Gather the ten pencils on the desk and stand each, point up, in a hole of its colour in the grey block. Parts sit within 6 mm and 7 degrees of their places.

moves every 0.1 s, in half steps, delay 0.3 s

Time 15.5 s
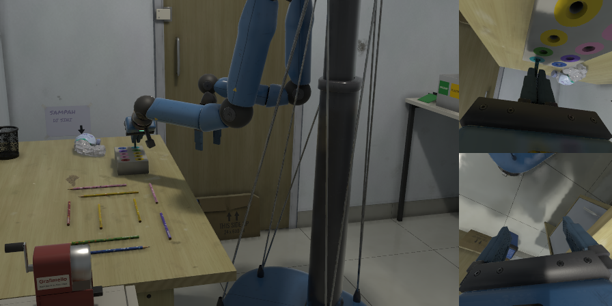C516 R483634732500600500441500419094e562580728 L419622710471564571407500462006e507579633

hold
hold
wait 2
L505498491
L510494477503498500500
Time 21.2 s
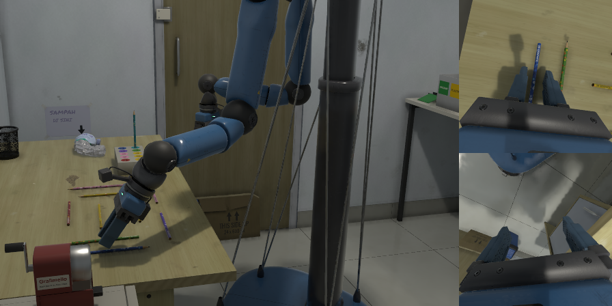C516 R483634732500600500441500419094e562580728 L432635531445582485473500596030e509577605

L500504500
L500502500
hold
hold
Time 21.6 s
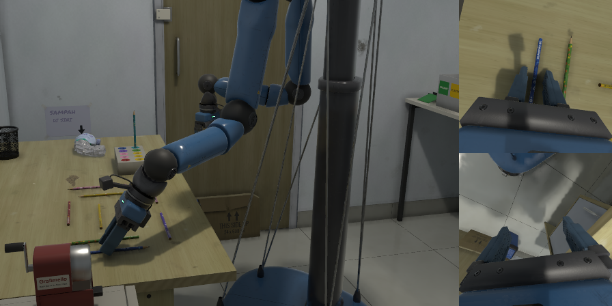C516 R483634732500600500441500419094e562580728 L432639531445582485473500596030e509577605

L500500500
hold
hold
hold
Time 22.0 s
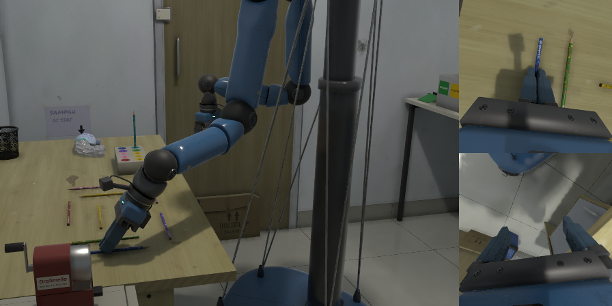C516 R483634732500600500441500419094e562580728 L432639531445582485473500596006e509577605

L499488502496504502500
L496476507490512505500
L492468522481524510500
L487464536471536515500
L478460553465546520500
L473458569460552521500
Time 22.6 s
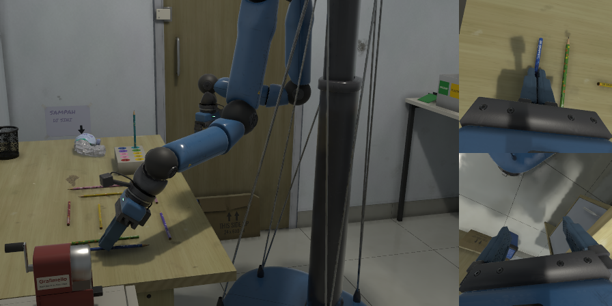C516 R482634732500600500441500419094e562580728 L431636532442580484479504598006e511578608

L469462582459554523500
L469466592458554524500
L469470595458552524500
L469474600458552524500
